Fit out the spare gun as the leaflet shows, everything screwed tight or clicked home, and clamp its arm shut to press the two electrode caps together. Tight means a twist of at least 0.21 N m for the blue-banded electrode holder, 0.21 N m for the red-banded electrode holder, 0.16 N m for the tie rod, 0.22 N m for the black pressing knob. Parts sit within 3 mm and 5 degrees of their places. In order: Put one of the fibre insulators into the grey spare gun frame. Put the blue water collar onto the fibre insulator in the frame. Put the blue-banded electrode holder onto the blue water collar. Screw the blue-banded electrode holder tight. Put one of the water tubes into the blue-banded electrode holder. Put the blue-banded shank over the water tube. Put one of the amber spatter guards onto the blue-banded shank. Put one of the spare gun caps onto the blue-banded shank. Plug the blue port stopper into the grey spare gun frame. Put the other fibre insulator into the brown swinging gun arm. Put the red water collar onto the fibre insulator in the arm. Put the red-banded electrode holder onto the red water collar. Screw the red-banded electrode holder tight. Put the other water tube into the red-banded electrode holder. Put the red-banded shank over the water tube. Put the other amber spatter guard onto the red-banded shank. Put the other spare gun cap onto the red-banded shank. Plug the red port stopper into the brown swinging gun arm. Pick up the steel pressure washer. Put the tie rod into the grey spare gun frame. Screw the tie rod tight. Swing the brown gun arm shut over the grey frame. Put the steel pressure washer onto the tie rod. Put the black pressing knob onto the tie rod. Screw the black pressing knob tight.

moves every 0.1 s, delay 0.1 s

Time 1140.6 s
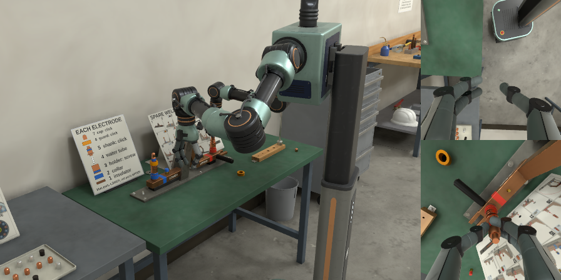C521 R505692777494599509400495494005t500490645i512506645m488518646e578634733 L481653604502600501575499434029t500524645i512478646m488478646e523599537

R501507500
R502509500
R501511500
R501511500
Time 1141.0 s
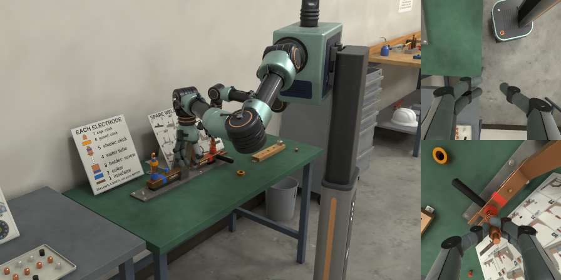C521 R505693777493599510400494494004t500490644i512505645m488518646e578634733 L481653603502600501575499434029t500524645i512478646m488478646e523600537

Ri500491496m500483495
R501505500
R501500500
R500497500
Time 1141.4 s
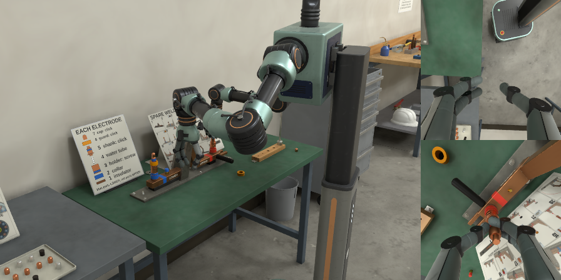C521 R505693778493599510400494494002t500491644i512500643m488519647e578634733 L481653603502600501575499434029t500524645i512478646m488478646e523600537

R500495500
hold
hold
Rt500513494i500498499m500486496
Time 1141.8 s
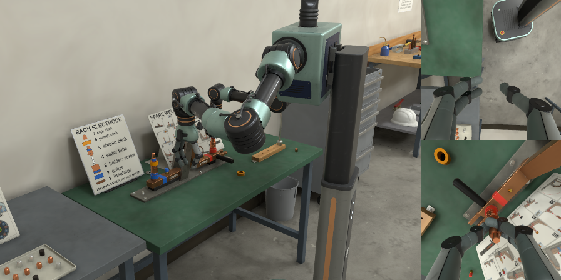C521 R505693778494599509400495494002t500490645i512499642m488518647e579634733 L481653604502600501575499434029t500524645i512478646m488478646e523599537

Rt500505498i500499500m500495499
Rt500499500i500501500m500501500
Rt500498500i500502500m500502500
Rt500497500i500504500m500503500
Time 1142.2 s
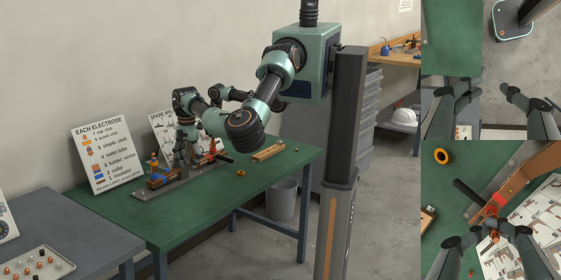C521 R505692777494599510400494494005t500488645i512499642m488520648e578634733 L481653604502600501575499434029t500524645i512478646m488478646e523599537

Rt500497499i500506500m500504499
Rt500486499i500523503m500511499
Rt500479500i500535503m500518499
Ri500539503m500514500
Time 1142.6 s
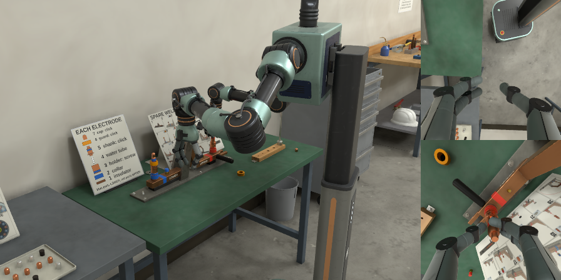C521 R505692777494599510400494494030t500476645i512517645m488529647e578634733 L481653604502600501575499434029t500524645i512478646m488478646e523599537

Ri500525501m500506500
Ri500507501m500499500
Ri500497501
Ri500494501
